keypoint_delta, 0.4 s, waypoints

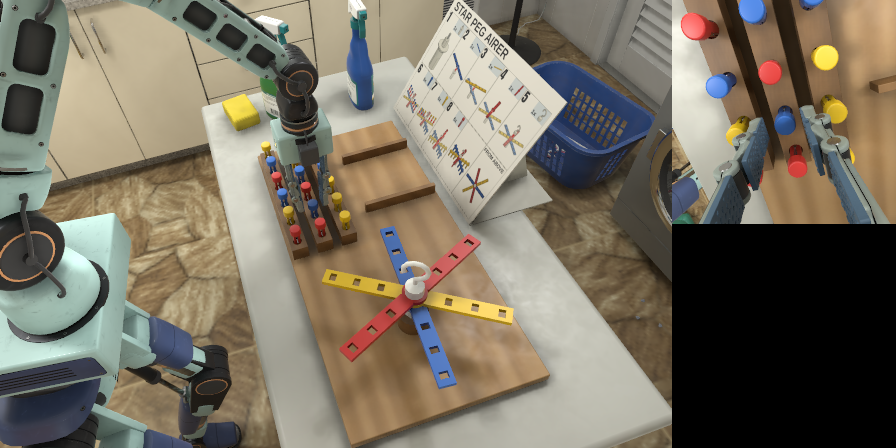R -106 741 703, -1 100 -1, 95 1 31, 37. Base. Camera 843, -6 76 65, 100 8 0

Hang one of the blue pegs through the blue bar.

R500509498500500502500500502 B500500500
